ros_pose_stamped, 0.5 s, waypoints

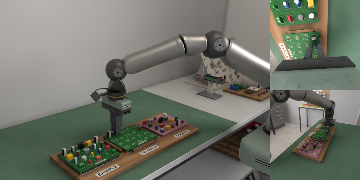R 446 548 909, 0 0 -100, 100 0 0, 18. Camera -306 1200 1397, 67 -67 -32, -70 -72 3
pose: {position: {x: 0.4465, y: 0.5479, z: 0.9089}, orientation: {x: 0.707, y: 0.707, z: 0.001, w: 0.000}}
gripper: {position: 0.0183}

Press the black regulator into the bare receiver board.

pose: {position: {x: 0.4193, y: 0.3558, z: 0.9240}, orientation: {x: 0.707, y: 0.707, z: 0.001, w: 0.000}}
